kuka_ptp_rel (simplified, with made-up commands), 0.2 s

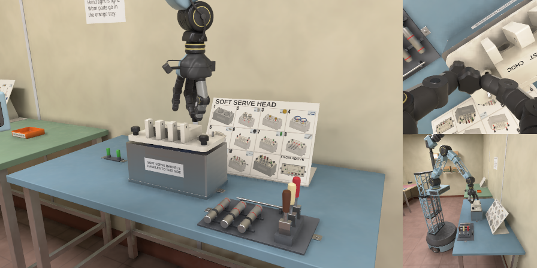R joints 14 34 2 108 4 38 -87, 685 -118 282, 1 6 -100, 32 95 6, 24, tips 0 -26 176, 30 95 176, 0 22 178, -30 94 176. Torso joints 607. Base. Camera 7 -876 486, 66 71 -26, 73 -68 -3

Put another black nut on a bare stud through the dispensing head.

PTP_REL {A1 -1.86, A2 1.91, A3 -1.59, A4 -2.82, A5 1.77, A6 0.73, A7 6.80}
GRIP(9.3)
